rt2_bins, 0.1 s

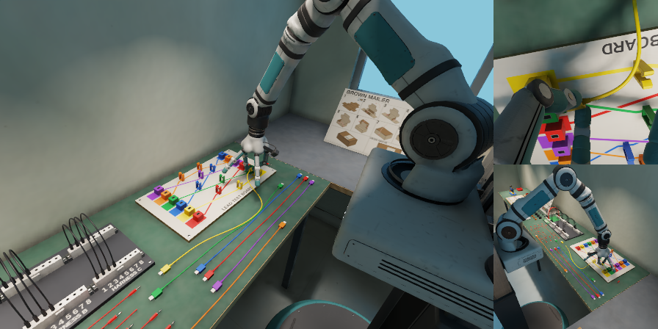R 541 -202 825, 1 0 -100, 94 34 1, 80, tips 0 -4 141, 112 -36 129, 70 96 129, -5 21 150, -112 -36 129. Base. Camera 162 532 1367, 41 -74 -54, -85 -52 7

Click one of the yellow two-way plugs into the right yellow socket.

0 125 129 121 132 129 105 150 128 128 128 128 128 128 128 128 128 128 128 128 128 128 128 128 128 128
